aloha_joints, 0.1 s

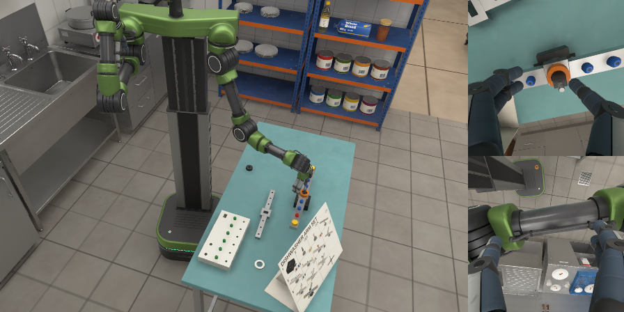R joints -4 81 128 -3 110 2, 253 -200 1659, 0 0 -100, 100 0 0, 126, tips 0 -75 146, 12 74 147, -12 74 147. L joints 55 19 74 -40 -92 -92, 311 674 998, 0 -1 -100, -82 58 -1, 66, tips 0 42 145, 12 -41 147, -12 -41 146. Torso joints 844. Base. Camera 1689 402 2451, -73 -5 -68, -9 100 3
[0.965, 0.332, 1.290, -0.691, -1.607, -1.612, 0.52, 0.000, 0.042, 0.145, 0.012, -0.041, 0.147, -0.012, -0.041, 0.146, -0.074, 1.416, 2.242, -0.050, 1.928, 0.040, 1.00, 0.000, -0.075, 0.146, 0.012, 0.074, 0.147, -0.012, 0.074, 0.147, 0.844, 0.000, 0.000, 0.000]

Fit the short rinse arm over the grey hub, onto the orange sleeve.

[0.869, 0.199, 1.547, -0.665, -1.547, -1.865, 0.53, 0.000, 0.043, 0.145, 0.012, -0.041, 0.147, -0.012, -0.041, 0.146, -0.073, 1.416, 2.242, -0.050, 1.928, 0.039, 1.00, 0.000, -0.075, 0.146, 0.012, 0.074, 0.147, -0.012, 0.074, 0.147, 0.844, 0.000, 0.000, 0.000]
